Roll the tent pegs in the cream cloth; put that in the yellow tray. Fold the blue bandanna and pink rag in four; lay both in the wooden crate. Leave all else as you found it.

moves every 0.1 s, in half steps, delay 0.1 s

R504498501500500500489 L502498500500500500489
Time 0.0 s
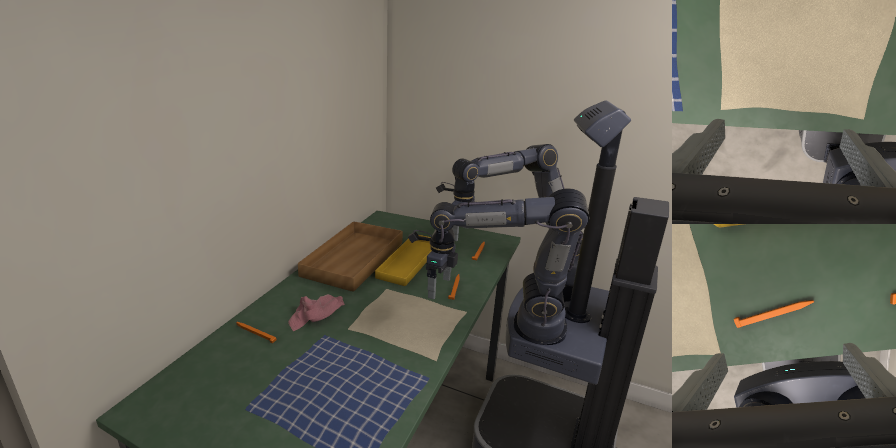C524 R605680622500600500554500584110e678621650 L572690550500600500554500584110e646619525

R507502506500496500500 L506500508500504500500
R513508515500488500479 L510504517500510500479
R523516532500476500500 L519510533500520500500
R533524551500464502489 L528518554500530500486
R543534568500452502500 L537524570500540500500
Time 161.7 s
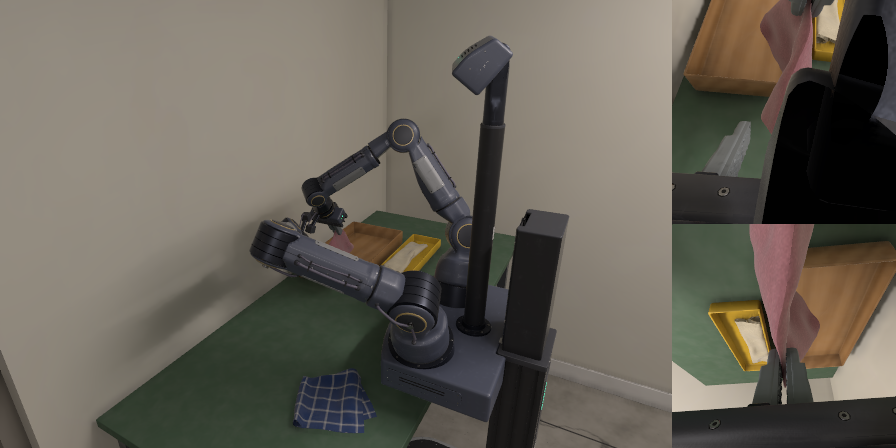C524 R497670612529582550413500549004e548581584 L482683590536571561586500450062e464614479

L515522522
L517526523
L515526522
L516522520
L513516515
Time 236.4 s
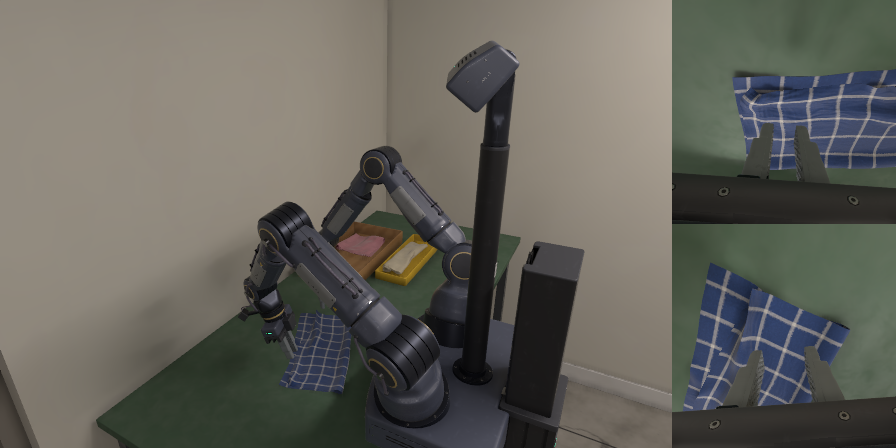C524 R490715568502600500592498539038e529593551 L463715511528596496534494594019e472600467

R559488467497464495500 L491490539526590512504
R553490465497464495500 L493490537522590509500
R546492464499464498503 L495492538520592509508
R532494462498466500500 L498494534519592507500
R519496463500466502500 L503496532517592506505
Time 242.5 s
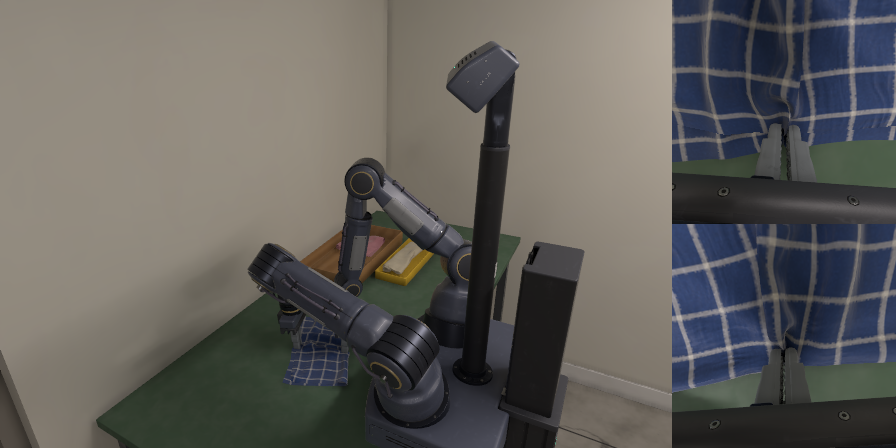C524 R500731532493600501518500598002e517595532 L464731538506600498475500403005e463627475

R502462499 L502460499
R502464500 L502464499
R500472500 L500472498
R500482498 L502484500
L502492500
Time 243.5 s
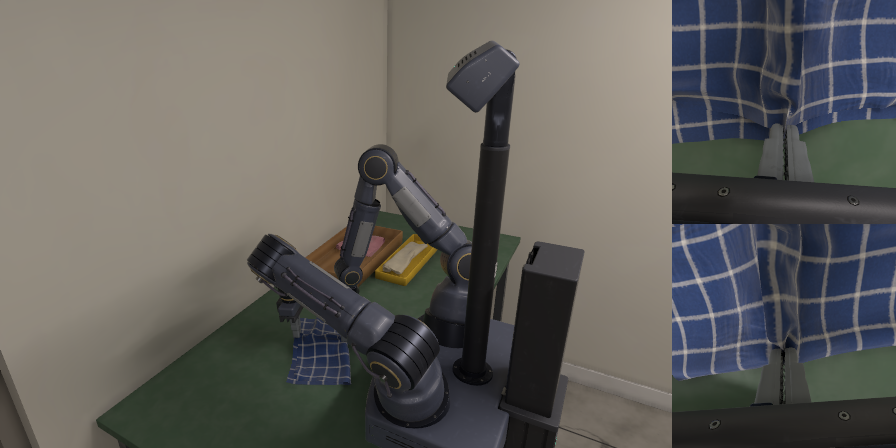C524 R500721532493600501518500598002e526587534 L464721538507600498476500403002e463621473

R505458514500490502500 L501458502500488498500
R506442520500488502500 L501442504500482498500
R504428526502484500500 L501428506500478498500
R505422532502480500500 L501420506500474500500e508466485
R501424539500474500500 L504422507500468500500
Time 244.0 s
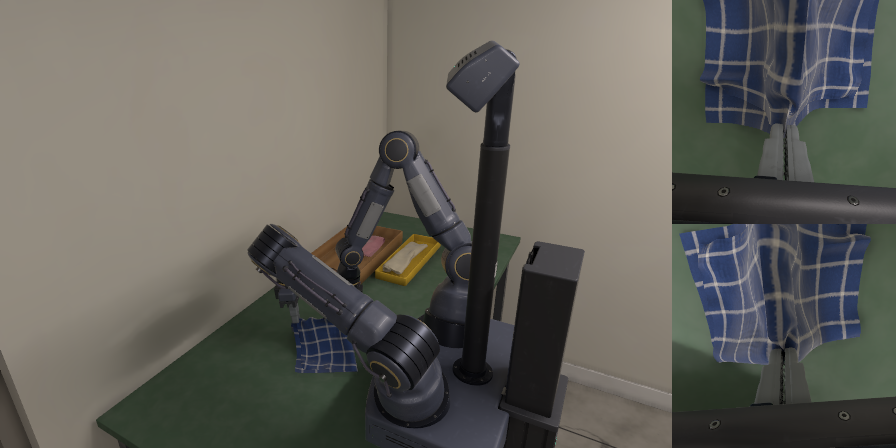C524 R501706537492600501506500600002e540580541 L464706540508600500491500400002e465614470

R498436543500468500500 L508434508498464500500
R494444552500460500500 L512444509498458500500
R490452557500456500500 L517452508500454500500
R489456561500452498500 L519458509500452500500
R489458563500450498500 L519460509500450500500
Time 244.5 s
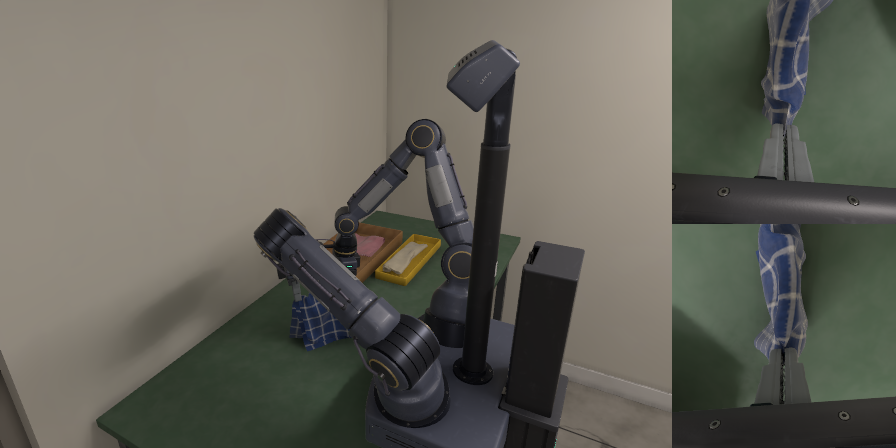C524 R499690551492600498471500596002e558576551 L467690543508600502529500404002e470604468

R487460563500448500500 L519458509500450500500
R488462561500450500500 L520460509500450500500
R487460563502448500500 L519458509500450500500
R488460561500450502500 L519460509500452500500
R489464555500454502500 L517462506502454500500
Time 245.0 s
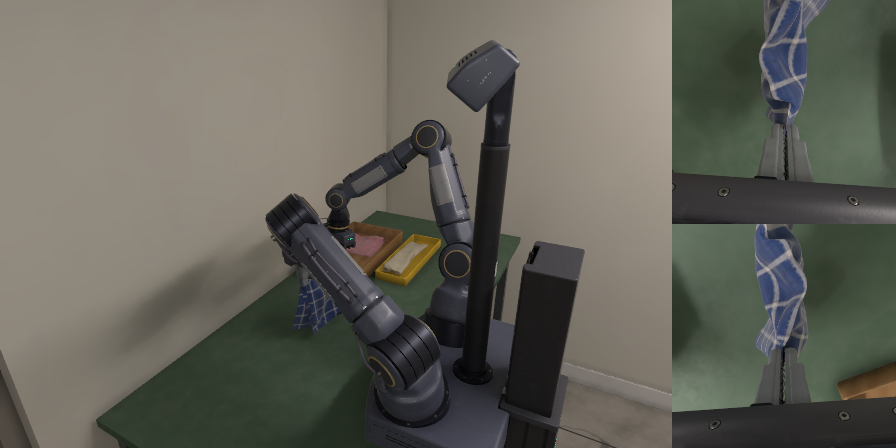C524 R495679569495600495430500572002e563578558 L472679546506600505569500428002e476597468

R491470547500460502500 L515468506502460500500
R495478532500472500500 L510478502500474498500
R497484520500484500500 L506486501500484498500
R499492506502492500500 L502494499500492500500
hold
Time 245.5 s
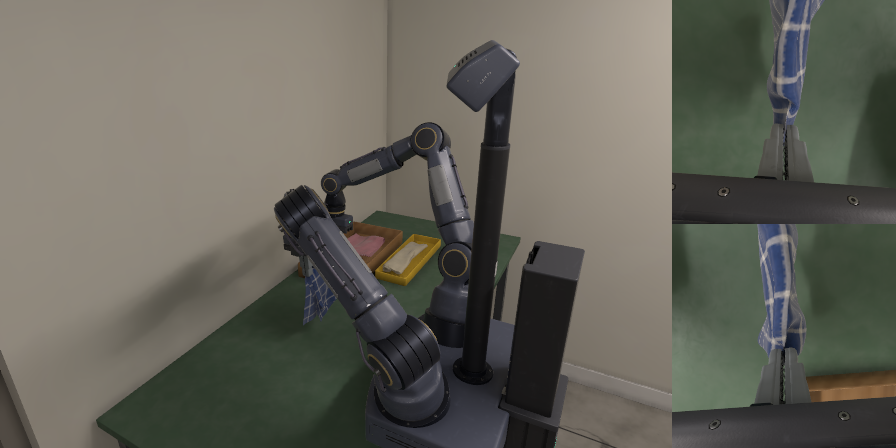C524 R493673579496600492414500550002e564581562 L475673547505600507586500450002e481592468

L501498496
hold
hold
hold
hold
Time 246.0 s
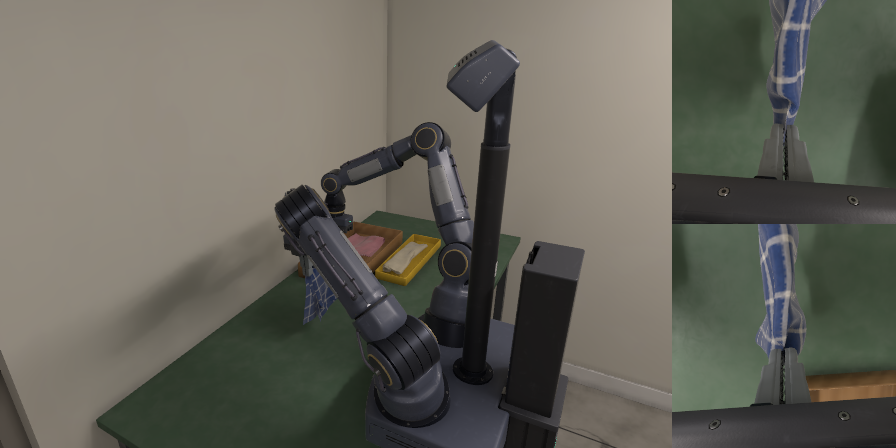C524 R493673579496600493413500550002e564581562 L475673547504600507587500450002e481592468

hold
hold
hold
hold
hold
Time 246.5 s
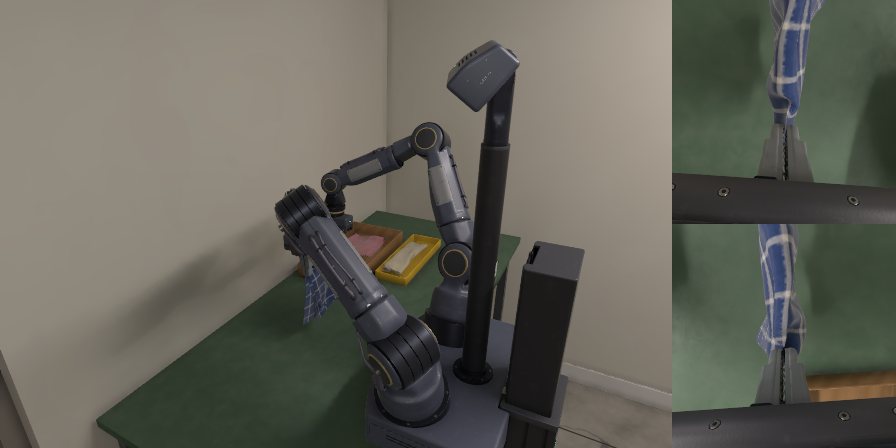C524 R493673579496600493413500550002e564581562 L475673547504600507587500450002e481592468

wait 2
L501498496
R500496500 L499498498
R496494501 L496496499501500502500
R490490506501500502500 L489490504
R484486508503500505500 L483484510503498505500
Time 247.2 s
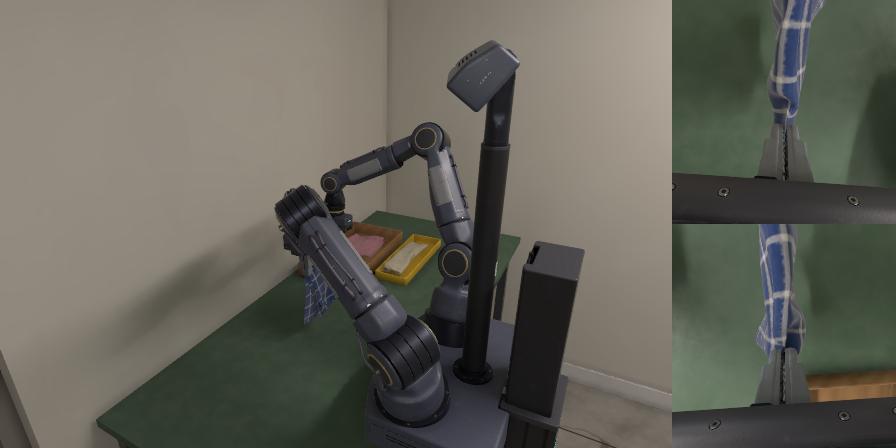C524 R493673580496600493413500550002e564581562 L474673547504600508586501450002e481592468

R480482514504500507500 L478482513504498507500
R478480513504500507500 L479482511504500507500
R483482510503500505500 L483484510503500505500
R488488507503500503500 L488488505501500502500
R493494502 L493492502501500502500
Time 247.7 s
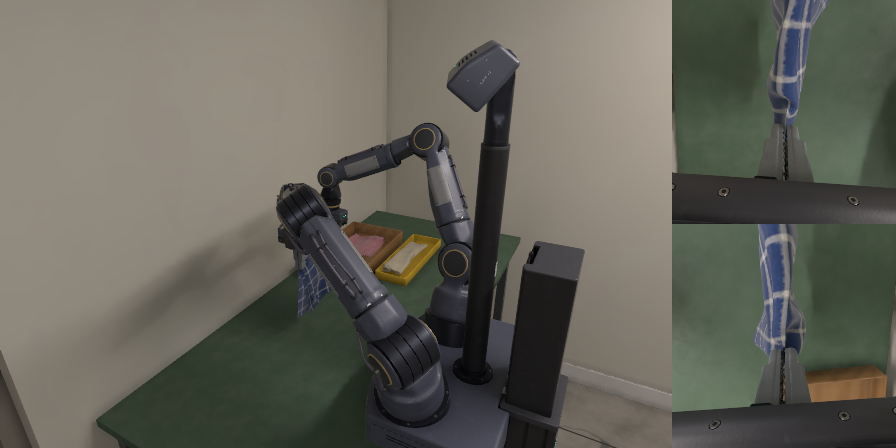C524 R488669583491599495414494550002e563582562 L469669551499599510587506450002e482592469

R498496500
hold
hold
hold
hold
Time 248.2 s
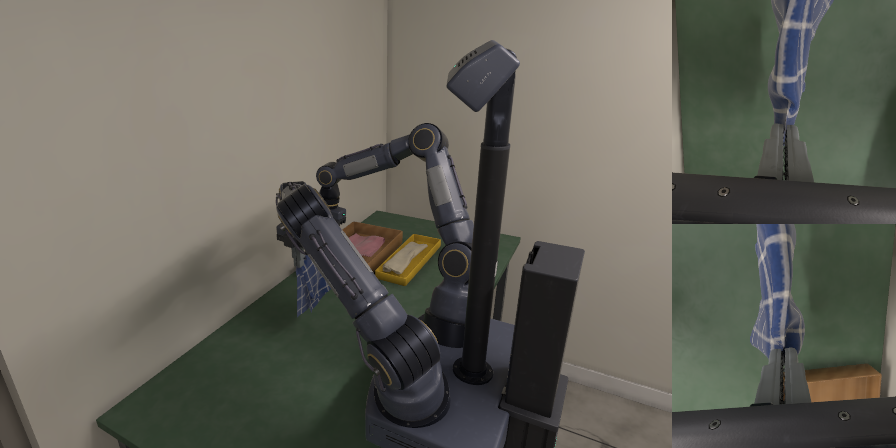C524 R487668584490599496414493550002e562582562 L468668552498599511587507450002e482592469

hold
B501495500
B502485500
B503475500
B505465500
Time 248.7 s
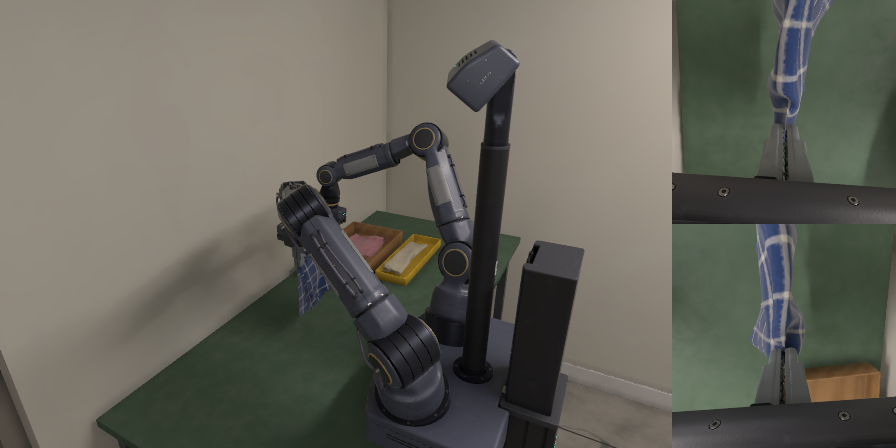C524 R488668587490599497414493550002e565582568 L469668555498599511587507450002e484592475

B506457500
B507448501
B507443501
B508439500
B509436500
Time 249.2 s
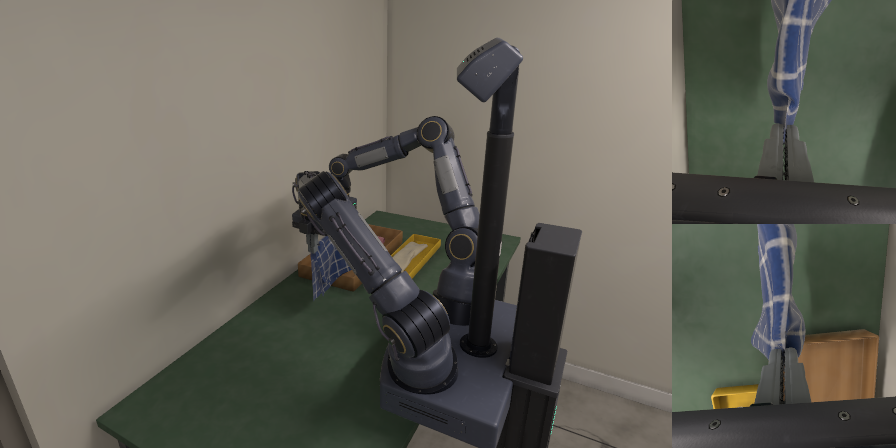C524 R497668610490599496414493550002e573582588 L479668577498599511587507450002e493592495

B509434500
B509434500
B509437500
B508442500
B507445500
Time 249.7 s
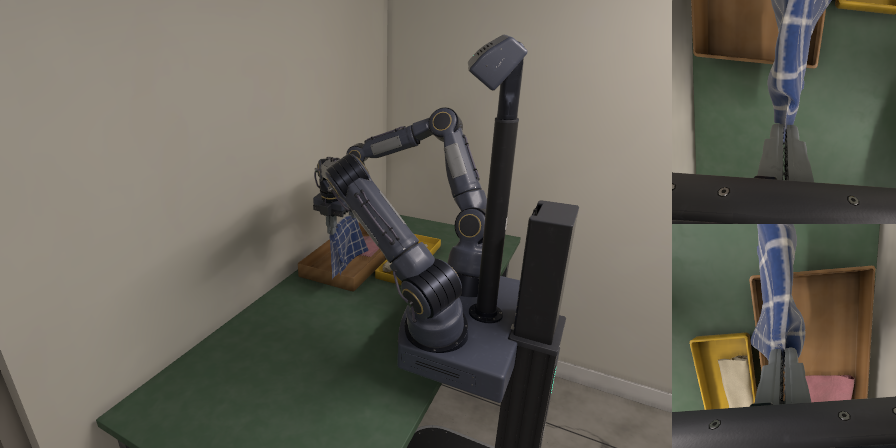C524 R512668643490599496414493550002e587582621 L493668611498599511587507450002e507592528

B507451501
B506460500
B504469500
B503479500
B501490500
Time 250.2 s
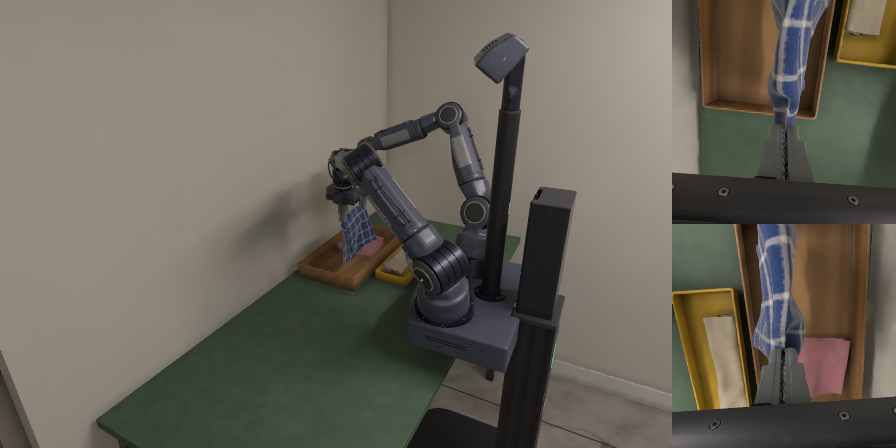C524 R521668666490599496414493550002e597582644 L502668634498599511587507451002e516592551

hold
hold
hold
hold
hold
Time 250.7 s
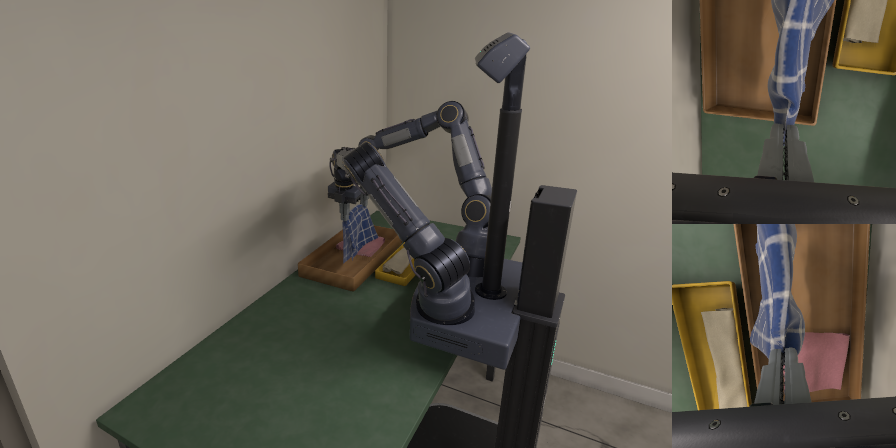C524 R522668668490599496413493550002e598582646 L503668635498599511587507451002e518592553

hold
hold
hold
hold
hold
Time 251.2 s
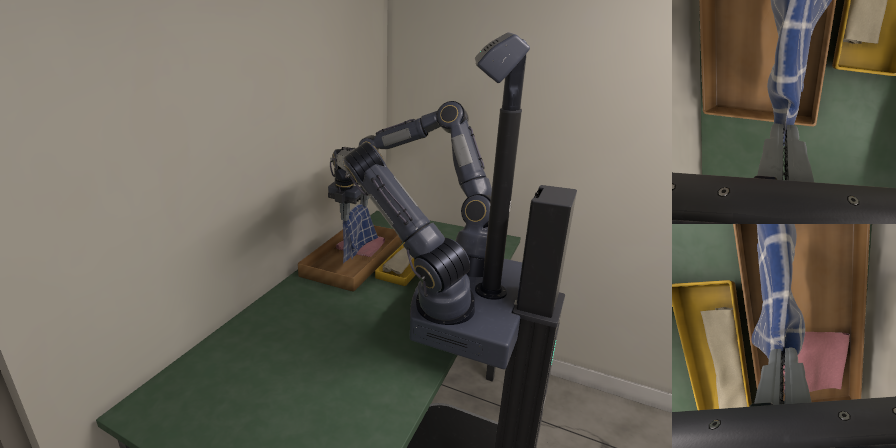C524 R522668668490599496414493550002e598582646 L503668636498599511587507451002e518592553

hold
hold
hold
hold
hold
